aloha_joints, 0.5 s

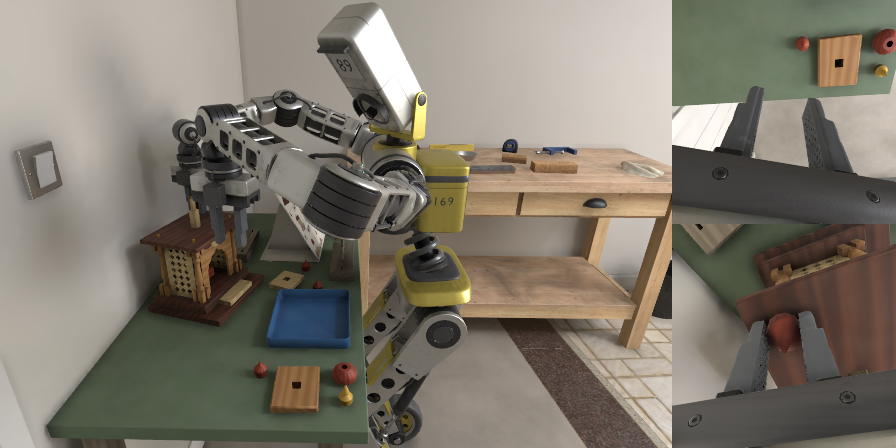R joints 114 9 -125 56 -53 80 150, 564 -94 220, 0 0 -100, -92 40 0, 26. L joints 130 64 -107 111 -67 102 119, 371 290 306, 0 0 -100, -95 30 0, 34. Torso joints 365. Base. Camera 167 999 633, 1 -92 -39, -100 -1 0
[2.262, 1.122, -1.861, 1.946, -1.175, 1.778, 2.085, 0.31, 1.984, 0.156, -2.180, 0.985, -0.924, 1.396, 2.626, 0.23, 0.365, 0.000, 0.000, 0.000]

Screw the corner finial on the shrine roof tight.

[2.262, 1.122, -1.861, 1.946, -1.176, 1.778, 2.085, 0.31, 1.958, 0.171, -2.118, 0.985, -0.985, 1.422, 2.103, 0.35, 0.365, 0.000, 0.000, 0.000]
